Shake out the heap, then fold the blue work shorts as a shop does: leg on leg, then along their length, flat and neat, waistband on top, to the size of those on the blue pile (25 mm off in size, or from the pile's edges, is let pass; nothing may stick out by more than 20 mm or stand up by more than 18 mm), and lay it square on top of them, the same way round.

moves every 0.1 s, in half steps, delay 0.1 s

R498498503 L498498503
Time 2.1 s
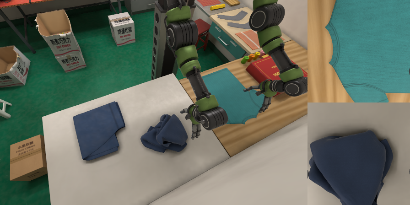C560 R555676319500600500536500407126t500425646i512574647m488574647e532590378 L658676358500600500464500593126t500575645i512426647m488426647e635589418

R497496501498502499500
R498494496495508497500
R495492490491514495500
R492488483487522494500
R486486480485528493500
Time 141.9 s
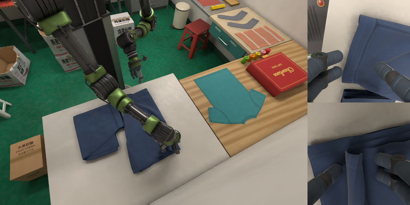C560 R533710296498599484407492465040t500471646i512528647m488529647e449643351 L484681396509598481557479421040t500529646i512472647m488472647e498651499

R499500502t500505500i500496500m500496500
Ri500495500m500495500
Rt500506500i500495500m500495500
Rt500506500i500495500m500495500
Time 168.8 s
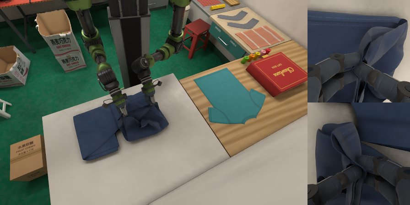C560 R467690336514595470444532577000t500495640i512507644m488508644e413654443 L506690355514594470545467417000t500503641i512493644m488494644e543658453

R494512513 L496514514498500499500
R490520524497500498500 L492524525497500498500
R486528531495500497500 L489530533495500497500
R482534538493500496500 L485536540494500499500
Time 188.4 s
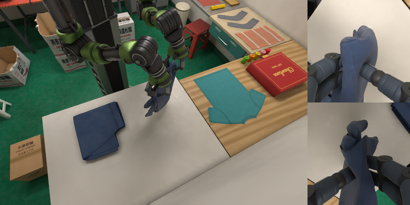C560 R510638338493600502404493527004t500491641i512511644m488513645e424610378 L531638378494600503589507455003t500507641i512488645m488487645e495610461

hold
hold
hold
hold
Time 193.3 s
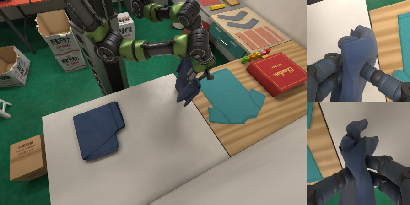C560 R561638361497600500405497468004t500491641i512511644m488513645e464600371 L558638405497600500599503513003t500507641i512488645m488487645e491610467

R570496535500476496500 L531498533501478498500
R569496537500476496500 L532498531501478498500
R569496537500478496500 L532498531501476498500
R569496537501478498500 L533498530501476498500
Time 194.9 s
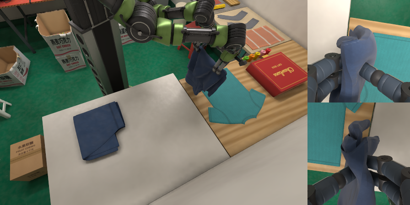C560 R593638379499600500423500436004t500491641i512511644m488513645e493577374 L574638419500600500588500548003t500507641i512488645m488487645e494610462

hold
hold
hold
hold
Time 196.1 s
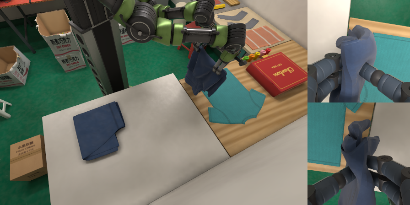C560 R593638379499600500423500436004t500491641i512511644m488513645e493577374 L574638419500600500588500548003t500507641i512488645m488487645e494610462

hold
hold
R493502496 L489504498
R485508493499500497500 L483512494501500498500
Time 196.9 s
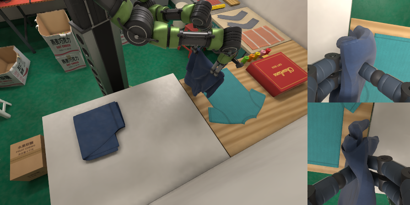C560 R589642377501600500423501437004t500491641i512511644m488513645e487583373 L570642417501600501588499548003t500507641i512488645m488487645e491610465

R451544477503500495500 L449546480
R451544477501500494500 L448546478503500495500
R449544476501500494500 L448546478503500495500
R449544476503500495500 L446546477
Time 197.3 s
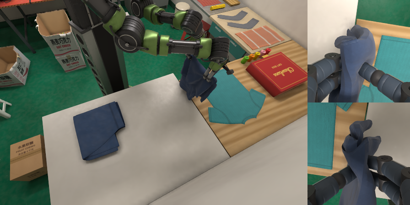C560 R582650374504600502423504437004t500491641i512511644m488513645e478591372 L563650414504600502588495548003t500507641i512488645m488487645e489610469

R449544476503498495500 L445544478500502496500
R449544476503498495500 L445546478500500496500
R449544476 L445546478501500494500
R449544476501500494500 L445546478503500495500
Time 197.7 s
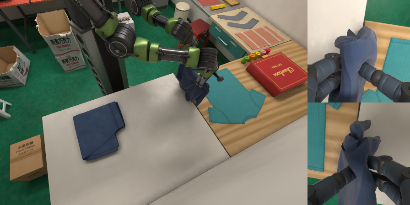C560 R574658370507600504423508436004t500491641i512511644m488513645e470596371 L555657410507600503588492548003t500507641i512488645m488487645e488609473

R449544476 L445546478
R449546476501500494500 L447546479502500497500
R449544476503500495500 L447546479502500497500
R451544477503500495500 L447546479503500495500
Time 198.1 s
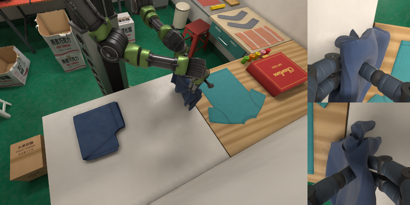C560 R565665366510599504423511437004t500491641i512511644m488513645e461601370 L547665406510599505587489548003t500507641i512488645m488487645e490609474

R449544476503500495500 L445544478
R449542476 L445544478502500497500
R447542475500500496500 L444542477500500496500
R447538475500500496500 L444540477500500496500
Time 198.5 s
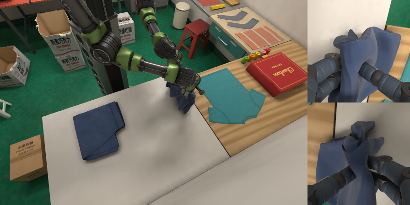C560 R557673362512599506424513437004t500491641i512511644m488512645e454604370 L538673402513599506587486547003t500507641i512488645m488487645e492610472

R448538478503500495500 L445538478502500497500
R454532479 L450534482502500497500
R464526483502500497500 L460528485
R471520487 L470520488
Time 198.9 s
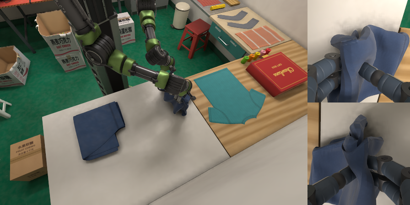C560 R549679358515599507424516437004t500491641i512511644m488512645e448606370 L530679398515599507586483547003t500507641i512488645m488487645e494610469

L480512495
L487506499500500500500
hold
L496500502
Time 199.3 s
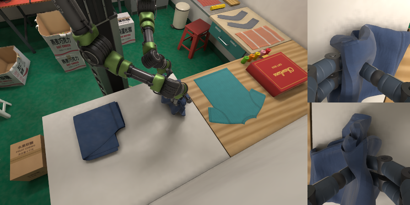C560 R546681357515599507424517437004t500491641i512511644m488512645e446607370 L527681397516598507586483547003t500507641i512488645m488487645e494610468

hold
R498498499
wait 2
R492500498 L489500498
R485502493 L482502496
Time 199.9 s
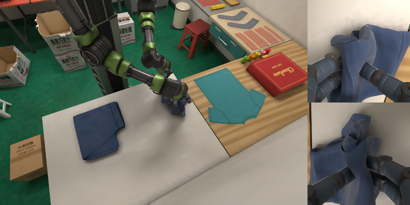C560 R546682356515599507424517437004t500491641i512511644m488512645e446607370 L527681397516598507586483547003t500507641i512488645m488487645e494610468

R472504488499500502500 L469506490499500502500
R463506484 L460508485498500503500
R452508478498500503500 L451510480499500506500
R446510477497498505500 L445510478499500506500
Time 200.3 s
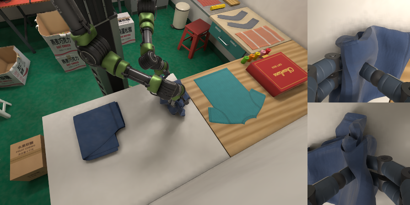C560 R541683354514599507424516437004t500491641i512511644m488512645e442608371 L522683394515599506587484547003t500507641i512488645m488487645e495610466

R445510476497498505500 L444512477499500506500
R445512476497498505500 L444514477
R446518477 L445520478498500503500
R451526477498500503500 L449526480498500503500
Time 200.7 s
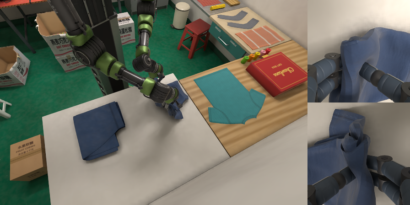C560 R532685350512599505424512437004t500491641i512511644m488512645e437609372 L513685390512599506587487547003t500507641i512488645m488487645e495610462

R452532478 L450532482
R454536479 L452536483
R454538479499500502500 L453538481
R456538480 L455538482498500503500
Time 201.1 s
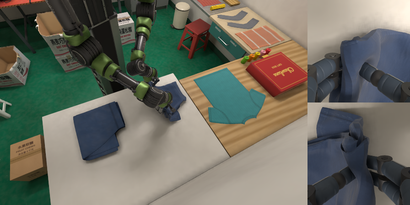C560 R524691346511599505423511437004t500491641i512511644m488512645e434609372 L505691386511599505587488547003t500507641i512488645m488487645e494610456

R456538480499500502500 L455538482
R456540480 L456540485
R458542481 L456542485
R461544483 L459546487500500500500
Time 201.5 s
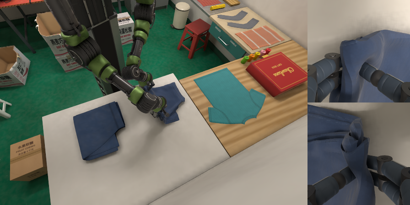C560 R517698342510599505423511437004t500491641i512511644m488512645e432610372 L498698383510599504587489547003t500507641i512488645m488487645e493610450

R464542485 L463544487
R469540486501500498500 L468542487501500498500
R476532490 L473532491
R482524491 L478524494
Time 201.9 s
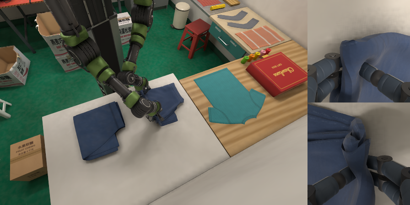C560 R512705340511599505423512437004t500491641i512511644m488512645e432609371 L493705380511599505587488547003t500507641i512488645m488487645e490608441

R489514495 L487514499
hold
hold
hold
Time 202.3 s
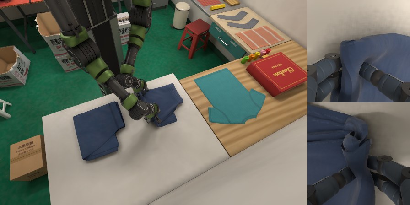C560 R510707339511599505423512437004t500491641i512511644m488512645e432609371 L491707380511599505587488547003t500507641i512488645m488487645e489608439

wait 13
R498498499t500518491i500484493m500482492 L497500501499500502500t500483491i500518492m500519492
R497498498t500507497i500493497m500492496 L496500500500500504500t500495498i500508496m500509496
R495496497t500491503i500506501m500505500 L493498500498500508500t500510503i500495500m500496500
R492494498t500488504i500509502m500507501 L491496499497500510500t500513504i500493501m500494501
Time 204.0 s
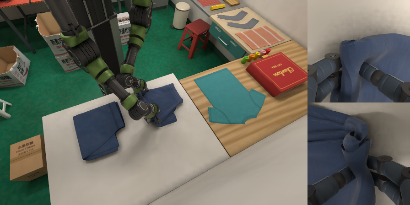C560 R510707339511599505423512437005t500490642i512512645m488513645e432609371 L491707379510599505588489547004t500508641i512487645m488486646e489608439

R490492497t500481504i500515502m500514501 L489494498494500513500t500520504i500486501m500487501
R486492496t500488503i500509502m500509502 L489492495492500514500t500514503i500490501m500492501
R483486497t500490501i500509501m500509501 L488488497492500516500t500512501i500490500m500491500
R483480497t500497500i500504500m500504500 L488480497492500516500t500504500i500496500m500496500
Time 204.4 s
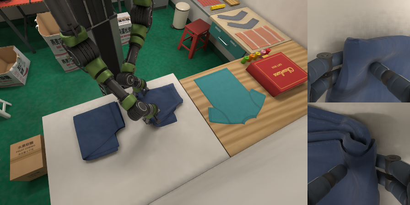C560 R508706338511599505423512437034t500474646i512524647m488524647e430610372 L489706379503600501588497547034t500527646i512476646m488476647e490608443

R484468495t500496499i500505499m500505499 L489468498492500516500t500504500i500495500m500495500
R486458496i500503500 L491458499492500516500t500503500i500496500m500495500
R488444493t500495500i500505500m500505500 L499444502492500514500t500504500i500495500m500495500
R490432489i500504500 L507432504493500512500i500496500m500496500
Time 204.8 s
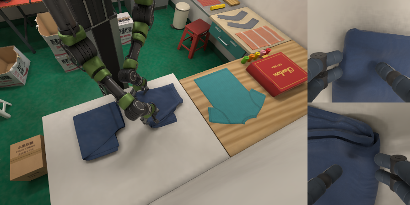C560 R506701337511599505423512437043t500469645i512529647m488529646e427610375 L487701378493600497588507547044t500532646i512470646m488470647e492610450

R493420484t500495500i500506500m500505500 L525420513495500509500t500504500i500495500m500495500
R495420485i500504500m500504500 L536418517498500508500
R497440489 L532440517
Lm500499500
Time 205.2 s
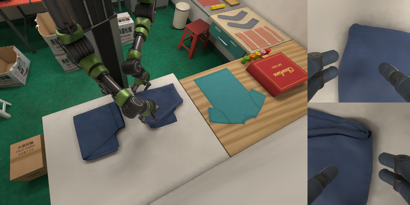C560 R505688334511599505423512437053t500464646i512534647m488534646e424610377 L491688380488599494587514547053t500535646i512466646m488466647e495610458

hold
hold
R499498502
R499498502
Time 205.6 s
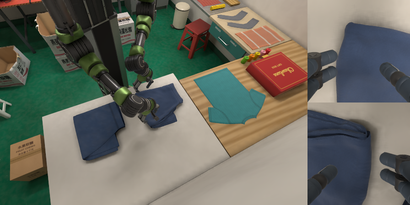C560 R505686334511599505423512437054t500464645i512535647m488535646e424610377 L492686380487599494587514547053t500536646i512465646m488465647e495610459

R502498501498496499500 L502496497496494500500
R504498498495492497500 L511492486492486502500
R509496494488486493500t500499500i500501500m500501500 L522484471485474505500t500501500i500499500m500499500
R513496487483480490500 L534476455479460508500
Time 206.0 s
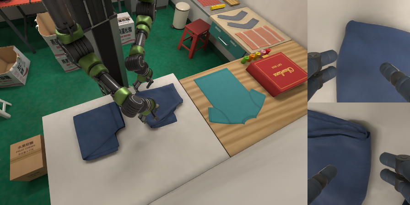C560 R505686333512599504425512435054t500464645i512535647m488535646e424610377 L493685379487599491585516550053t500536646i512465646m488465647e495610459

R519494484478474486500i500502500m500502500 L547466442471448508500t500502500
R523492481474468484500t500499500 L561458434467438508500i500499500m500499500
R527488483471464482500t500498500i500502500 L573454434464434509500i500498500m500498500
R528486484468462483500 L581450439464432509500t500501500
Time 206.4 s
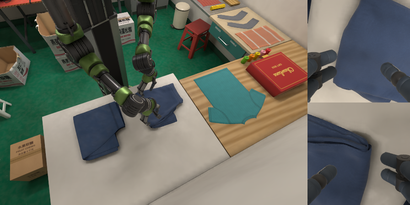C560 R508685330520598494437508423056t500463645i512536647m488536646e424610376 L502679369488595472566529570056t500537646i512464646m488464647e495610458

R532484486468460483500i500502500m500502500 L586448447466432510500t500501500m500498500
R532482489467458485500 L590446452467432508500
R536480491467458485500t500499500 L595446459469432509500t500502500i500498500m500498500
R536478494467456485500i500501500 L598444466470432507500
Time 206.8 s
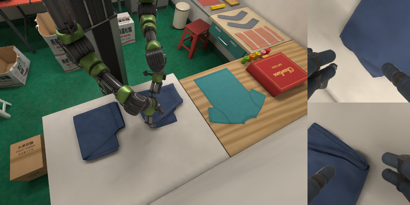C560 R514682327532593482457498410059t500461645i512538647m488538646e425610376 L517671359499587451533547582058t500538646i512463646m488463646e496610457

R537476497467456485500t500498500i500502500m500501500 L599444476471432508500t500502500
R538476500467454485500 L599444483471432508500
R537474504469454486500t500498500m500502500 L601446491471432508500t500502500i500499500m500499500
R540474508468452487500 L602446499474434508500t500501500
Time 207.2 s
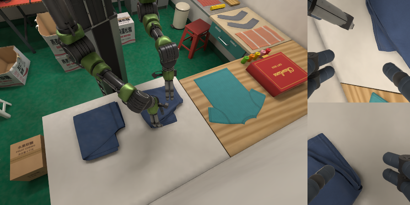C560 R521678326546585475481482403062t500460645i512539647m488538646e426610376 L534661354517578440498561579061t500540646i512461646m488461646e497610456

R539472512468452487500i500501500m500502500 L599448506474434508500t500502500i500498500m500498500
R540472515468452487500t500499500 L596450512476436509500t500501500
R540470519468450487500t500498500i500502500m500502500 L594452519476436509500t500502500i500498500m500498500
R539470524468450487500 L590452525478436510500t500501500
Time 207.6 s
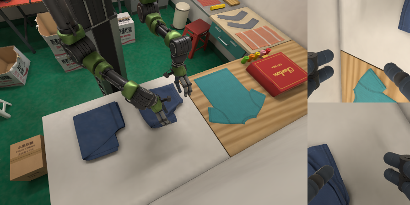C560 R528674328559577475506465406064t500459645i512540647m488540646e427610375 L551653355537570439467571562064t500542646i512460646m488460646e498610455

R537468527467448489500i500502500 L587454530478438510500t500501500i500498500m500498500
R538468530469448490500 L584456535478438510500t500501500
R536470534469446490500t500499500i500502500m500502500 L579460539478440510500t500502500m500498500
R536470536469446490500 L574460543478440513500
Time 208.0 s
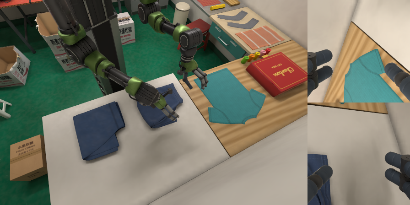C560 R535668333571568481529447420067t500457645i512541647m488541646e429610375 L567645360554565447444575536067t500543646i512458646m488458646e500610455

R532472540469446493500t500498500i500502500 L569464544478440513500i500498500
R531470542469446493500 L565464547480440514500m500499500
R529472545469444493500t500498500m500502500 L560468551480442514500t500501500m500498500
R526472549469444493500i500501500 L555470552482444515500
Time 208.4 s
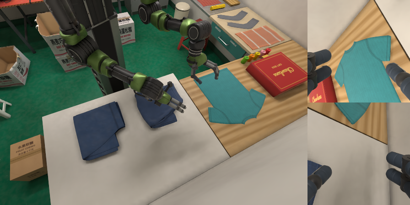C560 R541664339578562493548433444070t500456645i512543647m488543646e430610374 L579639368565564460431573505070t500544646i512457646m488457646e501610454

R520478540474454496500m500501500 L543478545486454512500t500501500m500499500
R510486525485472498500 L524486526491472506500
L509494512
hold
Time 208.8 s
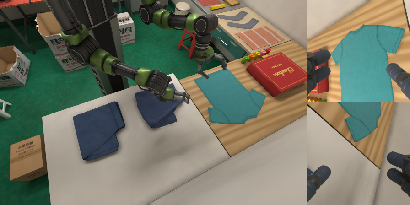C560 R544660346580560504558426466072t500455645i512544647m488544646e432610374 L586636375569566471428567482071t500545646i512457646m488456646e502610454

hold
hold
R505492519489482498500t500499500i500501500m500501500 L510492518494482506500t500501500i500499500m500499500
R511484535480462497500i500502500 L523486535487464511500t500502500i500498500
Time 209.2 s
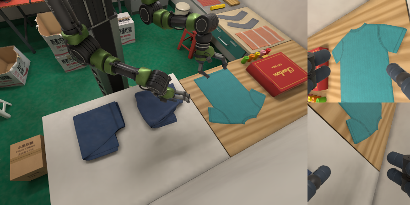C560 R544660346580560505558426467072t500455645i512544647m488544646e432610374 L586636375570566471429568481071t500545646i512457646m488456646e502610454

R515478549472448497500 L534482549483452516500
R513476552471444498500t500498500i500502500m500502500 L532482552482448517500t500502500i500498500m500498500
R509478555471442498500 L529482553482448517500
R507478554469442500500t500498500i500502500m500502500 L523484551482448517500i500498500m500498500
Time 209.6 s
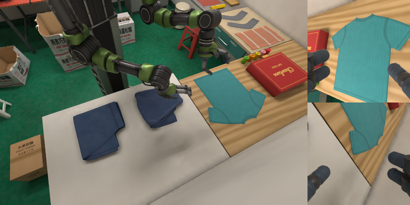C560 R547657354578560518562422496074t500454645i512545647m488545646e434609374 L591633383570570484431558457074t500547646i512455646m488455646e503610455

R505480553469442500500 L518486548482450517500t500501500
R502480550469442500500t500499500m500502500 L511488547484450518500t500502500m500498500
R498480550470442503500t500499500i500501500 L508490545484452518500
R496480549470444503500t500498500i500501500 L506492541486452519500i500498500
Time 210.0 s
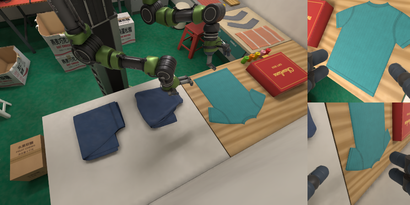C560 R547654363569565532557424530077t500452645i512547647m488547646e437609375 L594631391565576496442546432077t500548646i512453646m488453646e504610455

R494480548469444505500 L502492539486454519500m500499500
R491480546469446505500i500502500m500502500 L499494537485454521500t500501500m500498500
R488480542470446507500 L494494534485454521500
R488480539470446507500t500499500i500502500 L490496531485454521500t500502500i500498500
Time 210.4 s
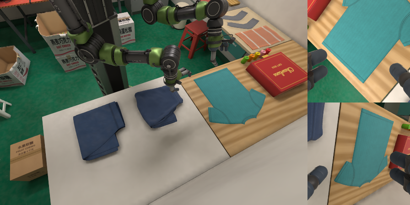C560 R546651371555573540544434560080t500451645i512548647m488548646e439609376 L595631398555583506459533415080t500549646i512452646m488452647e505610455

R486478538469446509500 L486496527485456521500
R485476536469446509500t500498500i500502500m500501500 L485498524485458521500t500502500m500499500
R482474533469448509500 L483498520486458522500
R481474531469450512500t500498500m500502500 L481498519488458523500i500499500m500498500
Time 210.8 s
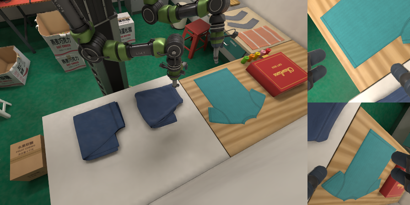C560 R544648377538583541525448582083t500449645i512550647m488549646e442608378 L593630403542590510478521405083t500551646i512451646m488451647e505610455

R481472528469452512500i500501500 L479498515488458523500t500501500
R480468525468452514500i500502500m500502500 L477498512488460523500t500502500i500498500m500498500
R478464524468452514500t500499500 L474500508488460523500
R477462523468454514500t500498500m500502500 L471500506488462523500i500498500m500498500
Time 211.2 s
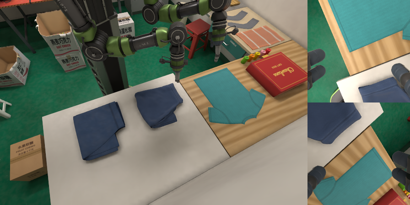C560 R540643381522592533502466594085t500448645i512551647m488551646e445607380 L589631405526596512500512401085t500552646i512449646m488449647e506610455

R478460521468456514500 L470500503487462525500
R478458521467458515500i500501500 L469498500487462525500t500501500i500498500
R479458520470462515500m500501500 L471498498490464524500
R480458518473466514500i500501500 L473498495492468521500
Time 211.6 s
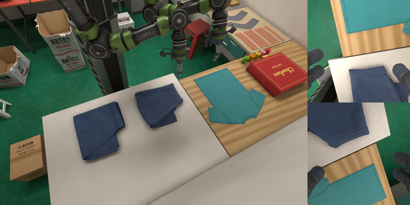C560 R536637385507598519479483596088t500447645i512552647m488552646e448607383 L584631405510599509521506402088t500553646i512448646m488448647e506610456

R481464512477474512500 L477498495494474517500
R485472510483480508500 L482498496494480513500
R490484505490488505500 L488498497
hold
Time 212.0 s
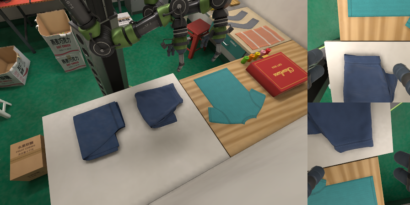C560 R534631386499600506466494594089t500447645i512552647m488552646e449606385 L581631405499600505535505406089t500553646i512447646m488448647e506610456

R496496500
L496498500
hold
hold
hold
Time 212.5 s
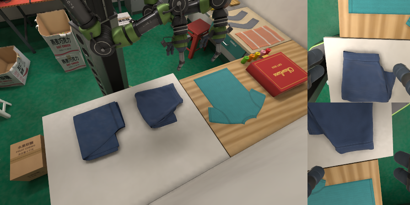C560 R533631386498600505464495593089t500447645i512552647m488552646e449606385 L580631404498600505536505407089t500553646i512447646m488448647e505610456

hold
R496500500 L496498500
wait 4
B499502496
B498505490
B497508483
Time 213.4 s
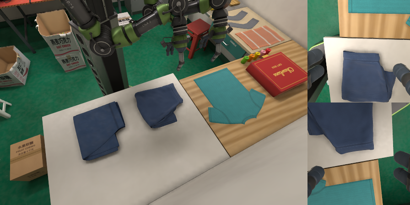C560 R533631386498600505465494594089t500447645i512552647m488552646e449606386 L580631403498600505535505406089t500553646i512447646m488448647e506610456

B496511476
B495514469
B494518461
B493521455
